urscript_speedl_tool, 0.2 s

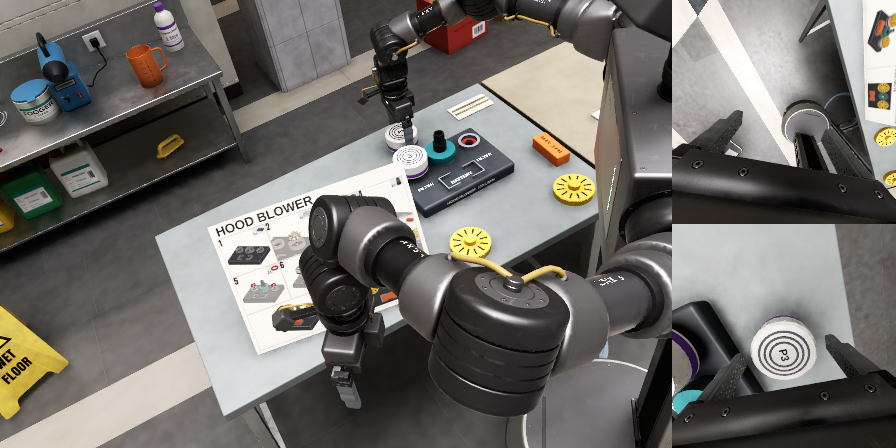R -23 1044 1316, 0 100 0, -32 0 95, 110. L -114 781 464, 0 100 0, 22 0 97, 110. Base. Camera 1100, -14 71 69, 98 19 0

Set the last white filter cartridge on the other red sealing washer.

speedl(in_tool([-0.002, 0.000, 0.033, 0.00, 0.00, 0.00]), a=5) # right
rq_move(1) # right
speedl(in_tool([0.000, 0.000, 0.000, 0.00, 0.00, 0.00]), a=5) # left
rq_move(0) # left
set_base([0.000, 0.000, 0.00])
